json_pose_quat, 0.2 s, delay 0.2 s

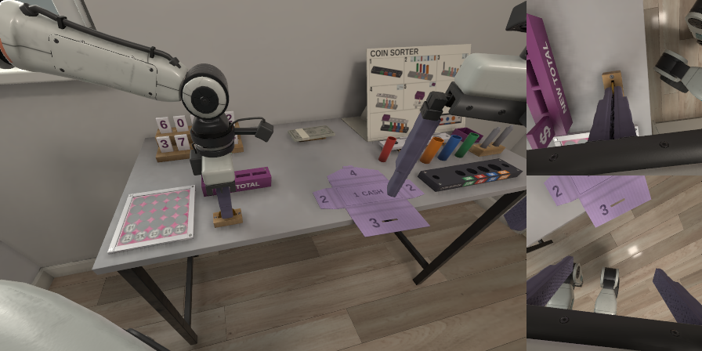R 425 -118 186, 0 0 -100, 0 -100 0, 128. L 387 231 34, 0 0 -100, -80 -60 0, 2. Base. Camera 147 35 393, 69 31 -65, 41 -91 0
{"right": {"position": [0.425, -0.118, 0.186], "rotation": [0.000, 1.000, 0.000, 0.000], "gripper": 0.128}, "left": {"position": [0.387, 0.231, 0.034], "rotation": [0.000, -0.894, 0.449, 0.001], "gripper": 0.002}, "base": [0.000, 0.000, 0.000]}

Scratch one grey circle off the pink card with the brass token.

{"left": {"position": [0.387, 0.232, 0.043], "gripper": 0.000}}
